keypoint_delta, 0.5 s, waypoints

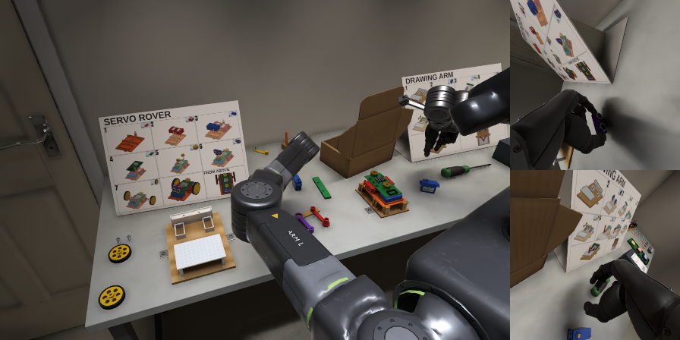R 536 557 877, 0 100 0, 72 0 69, 36, tips 15 22 124, 24 72 125, 6 72 125, -10 40 66, -22 39 60. L -11 635 728, -15 94 -31, 90 0 -43, 23, tips 15 -20 124, 16 -73 125, 6 -44 64, -10 -41 57, -22 -41 52. Base. Camera 667, -2 57 82, 100 4 0

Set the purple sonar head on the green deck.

R500500500503500503497500497t500500500i500500500m500500500r500500500l500500500 L564422493460501513497501516t502476494i502525493m500499498r500499499l500499498 B500500500
